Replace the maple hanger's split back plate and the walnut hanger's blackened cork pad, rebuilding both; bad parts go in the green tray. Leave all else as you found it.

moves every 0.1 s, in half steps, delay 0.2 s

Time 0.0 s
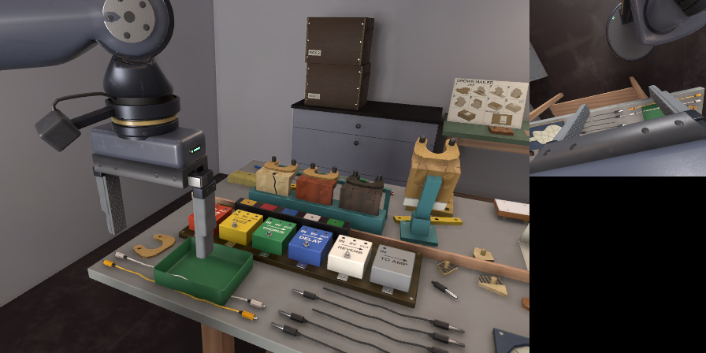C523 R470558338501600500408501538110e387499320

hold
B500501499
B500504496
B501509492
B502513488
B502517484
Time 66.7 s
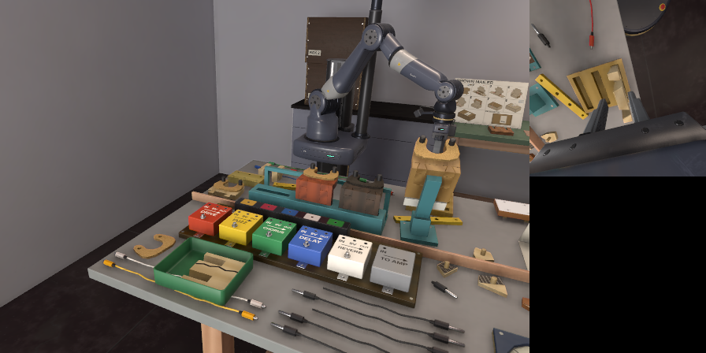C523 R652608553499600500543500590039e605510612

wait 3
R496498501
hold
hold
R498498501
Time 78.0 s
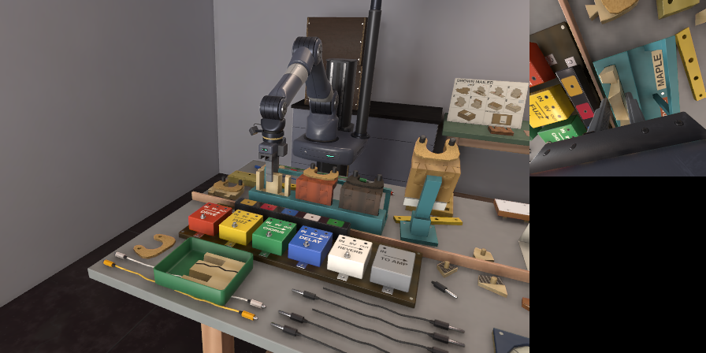C523 R506616523500600500544500590030e538522594

R498452518500504500504
R497466528502516499500
R498482539500528500500
R498494551500534500500
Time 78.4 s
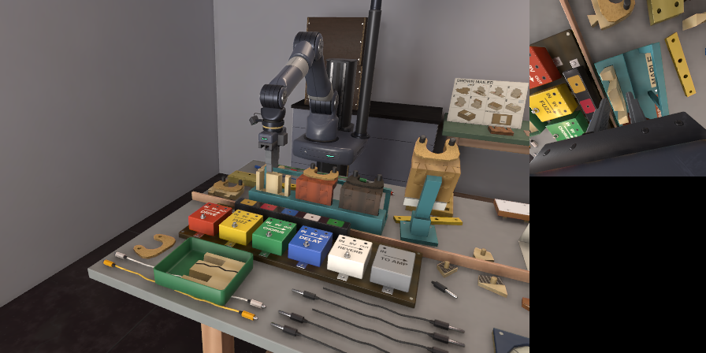C523 R506608527500600500549500587034e539517598

R498496562500536500500
R495500567500538500500
R495504567500538500500
R496508565502538499500
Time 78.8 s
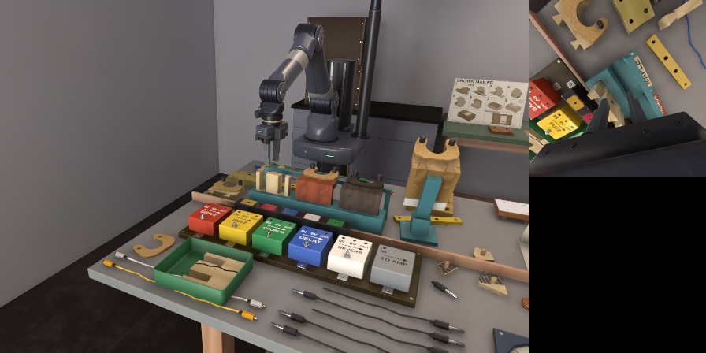C523 R505607539500600500570500571034e540509606

R496512563502538499500
R496516565500538500500
R497516566500538500500
R497518566500538500500
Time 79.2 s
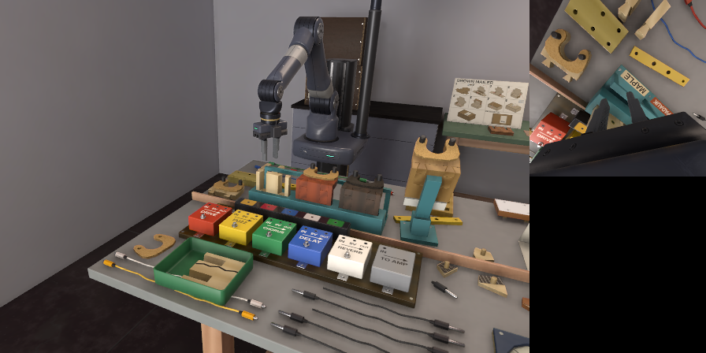C523 R504610551501600500586500551034e540505612

R496522563500536500500
R496524563503538501500
R496524563503538501500
R496526563500536500500
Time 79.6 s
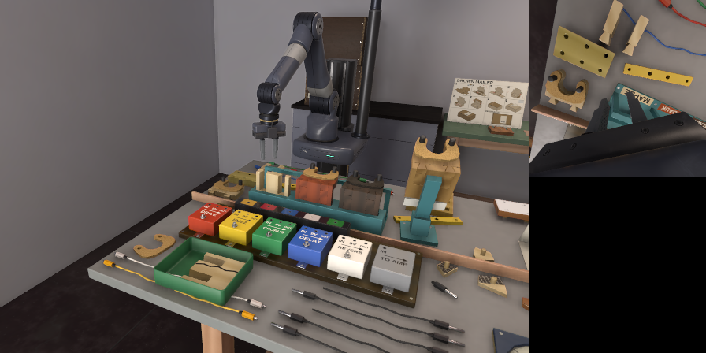C523 R504614565500600499597500524034e540501618

R496528563500538500500
R496530565500538500500
R498528562500536500500
R496528565500538500500
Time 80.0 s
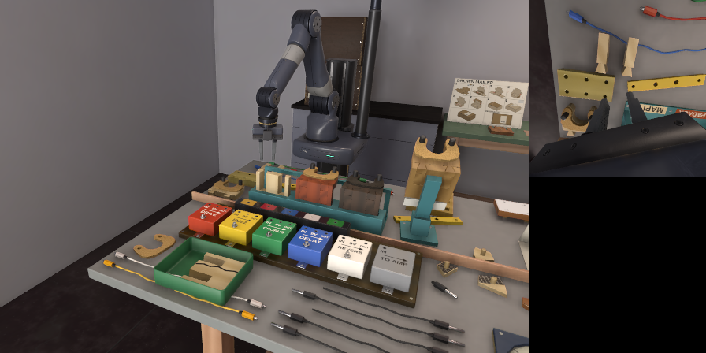C523 R503621580500600500600500492034e538499624

R495526561501536502500
R497524554501532502500
R498518545500526500500
R498512532502518499500
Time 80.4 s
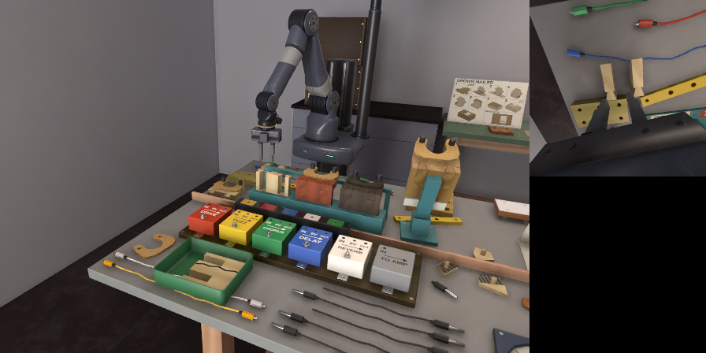C523 R502627593500600499594500466034e536499627

R498508520502512499500
R501504508
hold
hold
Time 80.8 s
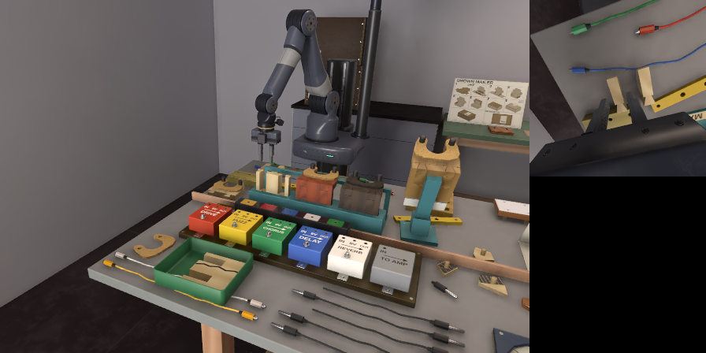C523 R501629598500600500590500457034e534499628

hold
hold
R500500500
hold
R500500500
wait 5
R501510502
R501522502500502500500
R499536503
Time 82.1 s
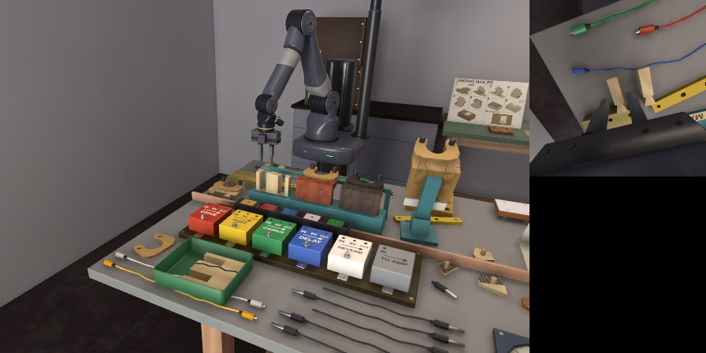C523 R501630598500600500590500457034e534499628

R499544503
R499534503
R501520502498502501500
R501510502
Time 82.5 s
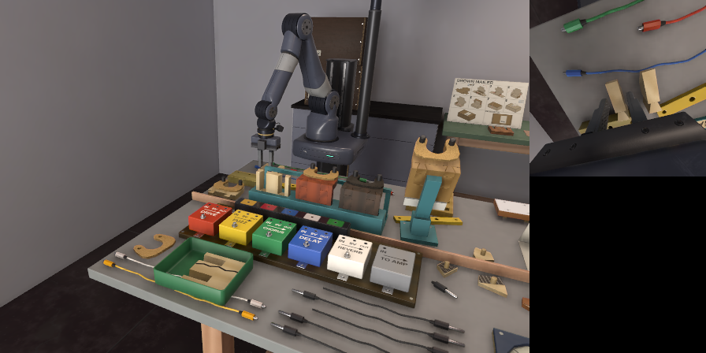C523 R501638598500600500590500456034e529504623

hold
hold
R501498502500500500476
hold
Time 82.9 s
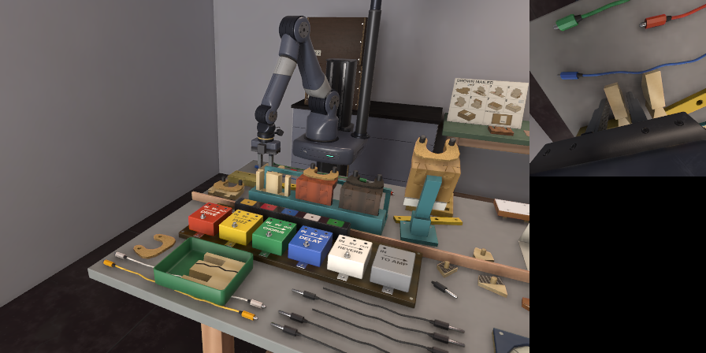C523 R501640598500600500589500455034e528504623

hold
R500500500
hold
hold
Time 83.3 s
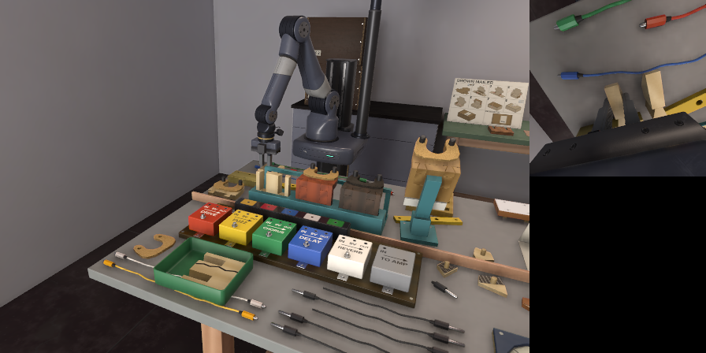C523 R501640598500600500589500455020e528504623

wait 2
R500488500
R500472500
R501452497
R501436491
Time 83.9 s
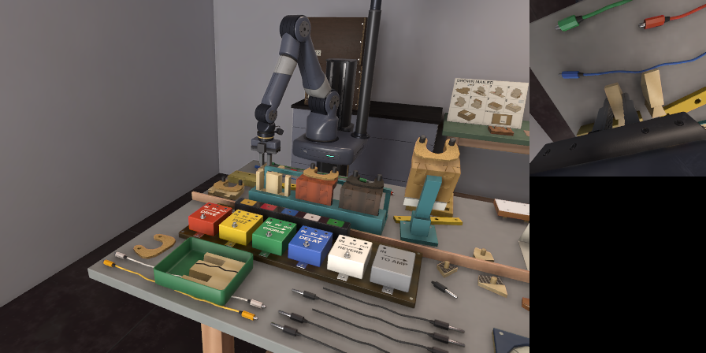C523 R501637598500600500589500455019e530503624

R500428468504500499500
R500428443506498498500
R500432426507498496500
R502438425507500496500
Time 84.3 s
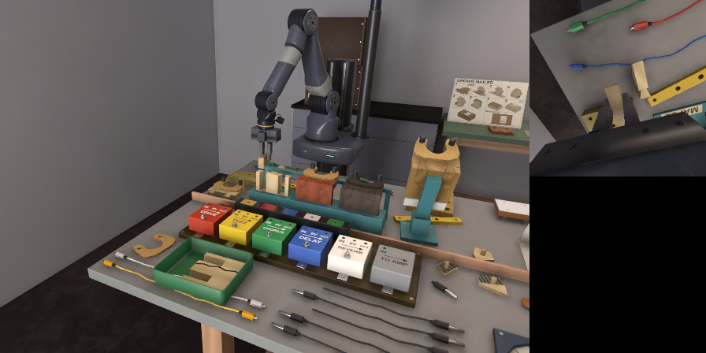C523 R501622591500600502590501456019e538498628

R501438422507500496500
R500440420505500496500
R501450415507500496500
R502460411507500496500
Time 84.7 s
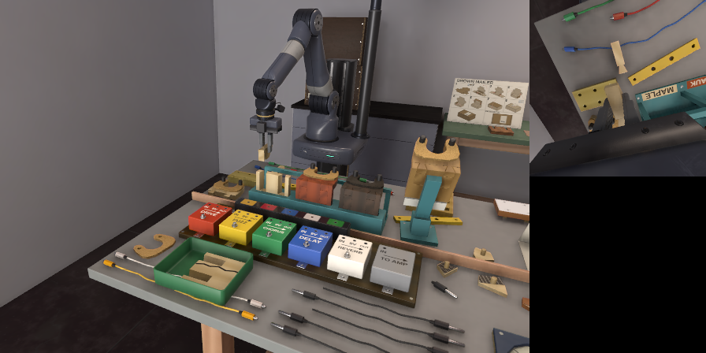C523 R501608573503600507590500456019e540499623

R500472407507500496500
R500478407507500496500
R502482404507498496500
R502486406508498497500
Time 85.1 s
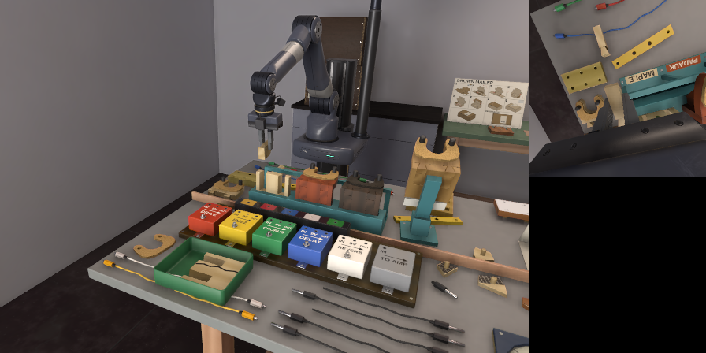C523 R502601553507599514590500456019e538507611

R502494419508500497500
R499500435505500496500
R499504460
R499506479
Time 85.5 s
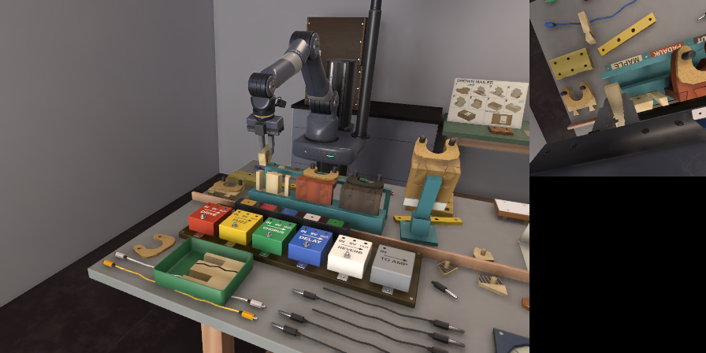C523 R502600536509598519590500456019e535517599

R499504492
R500502500
hold
hold
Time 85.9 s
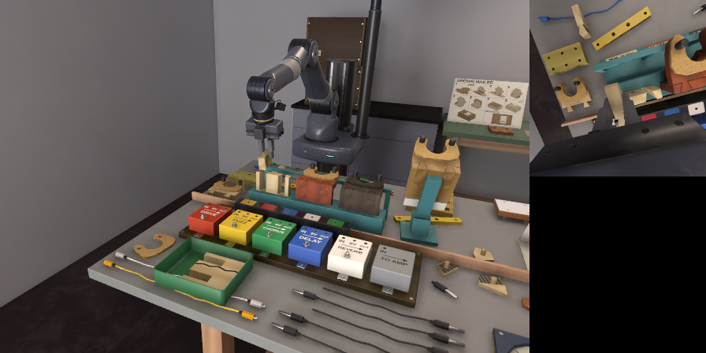C523 R502602532510598519590500456019e534524594

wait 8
R499504504
R499512504
R499514504
R499512504
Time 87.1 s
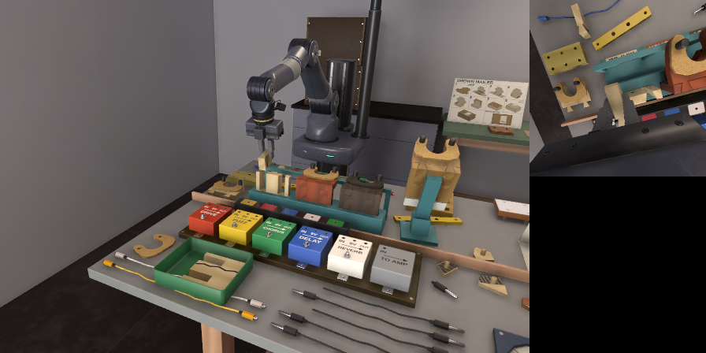C523 R502602532510598519590500456019e534523594

R500506506
R503502509
R503498509
R503500508497500503500
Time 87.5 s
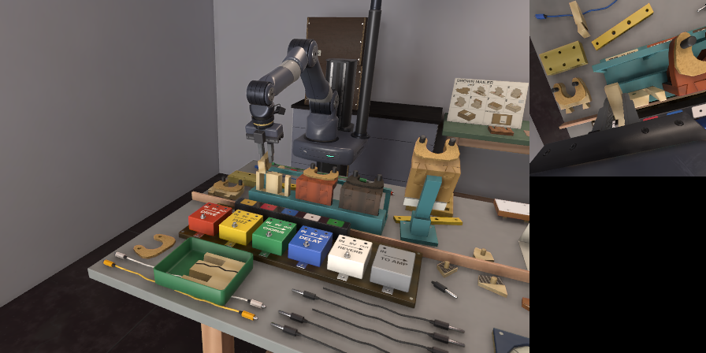C523 R502605533510598519590500456019e534523594

R503504508489500506500
R504508511484500508500
R504508511479500511500
R503508509479502511500
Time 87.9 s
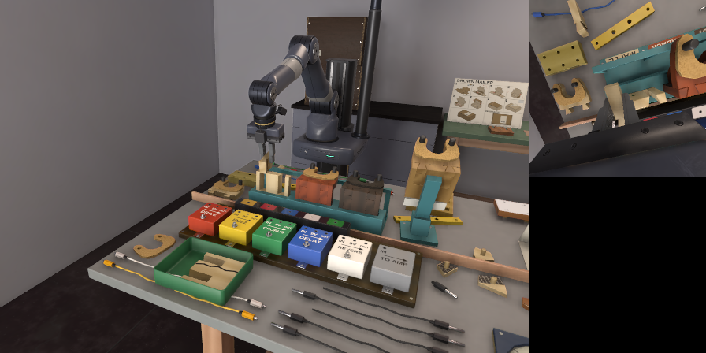C523 R503606534507599513590500457019e536518598

R501508508485500507500
R500506506494500502500
R499504504
hold
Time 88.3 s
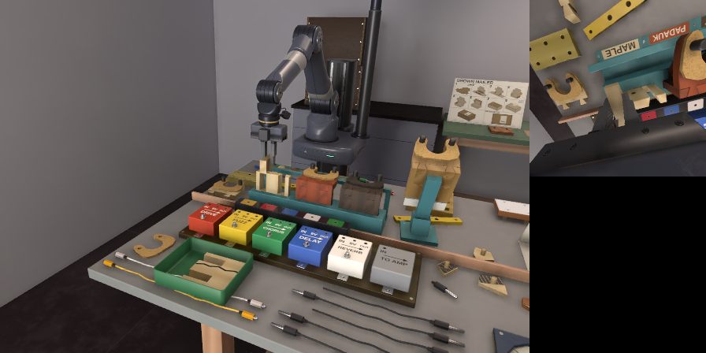C523 R503607535500600499590500457019e538512603

hold
hold
R499510504
R499520504
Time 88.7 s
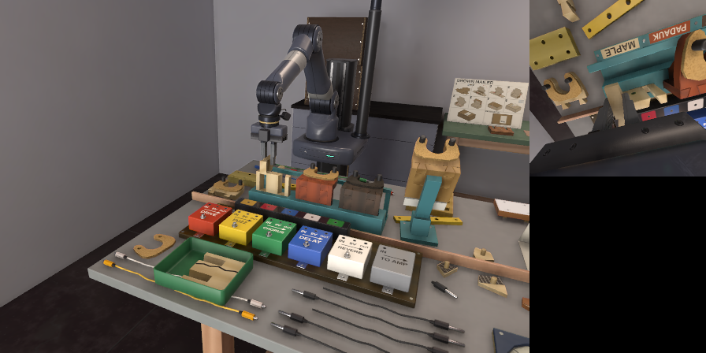C523 R503608535500600499590499457019e538512603

R499528504
R499532504
R499534504
R501534502
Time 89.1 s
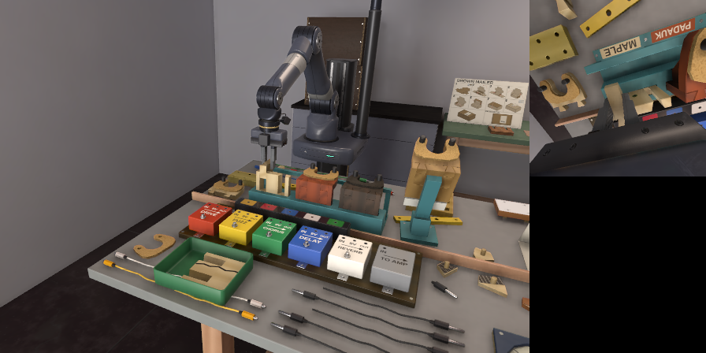C523 R503612535500600499590500457019e538513602

R501532502
R501528502
R501522502
R499514503
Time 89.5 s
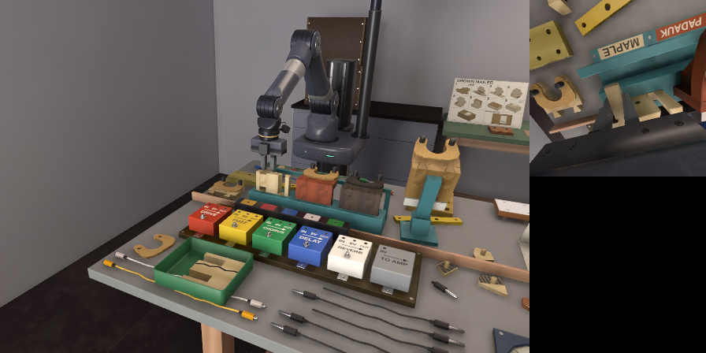C523 R503620534500600499590500456019e537516600

R499506503
hold
hold
R501502504500500500510
hold
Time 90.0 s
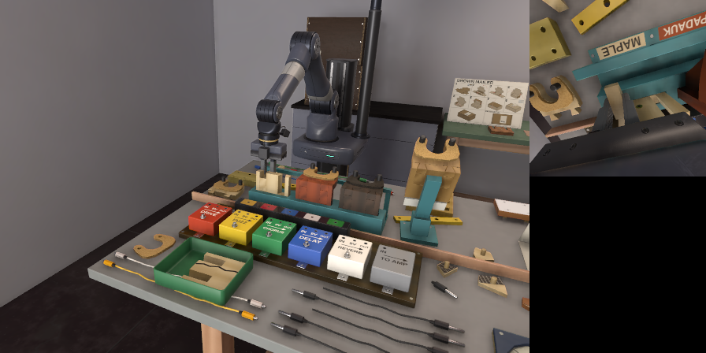C523 R503623534500600499590500457019e536518598

hold
hold
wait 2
R498482501
R499466503
